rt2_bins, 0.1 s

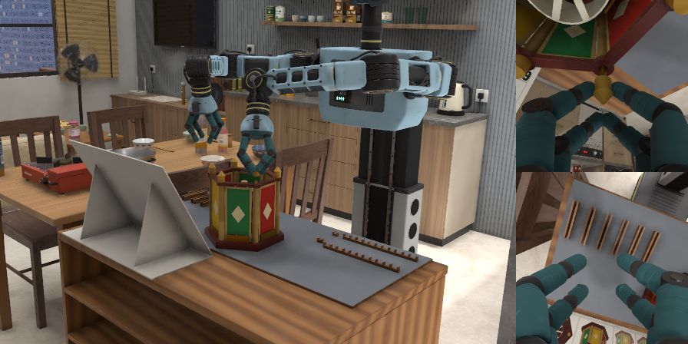R 405 -355 238, -16 -6 -99, -34 94 0, 29, tips 18 -23 131, 19 22 131, -19 23 131, -19 -23 131. L 560 5 231, 32 27 -91, -64 77 0, 13, tips 19 16 131, 19 -13 131, -19 -4 131, -19 7 130. Base. Camera 1582 962 590, -71 -66 -25, -68 73 2

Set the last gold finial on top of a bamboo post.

0 128 128 128 128 128 128 189 128 128 128 128 128 128 128 128 128 128 128 128 128 128 126 128 128 128 255 128 128 128 128 128 128 128 128 128 128 128 128 128 128 128
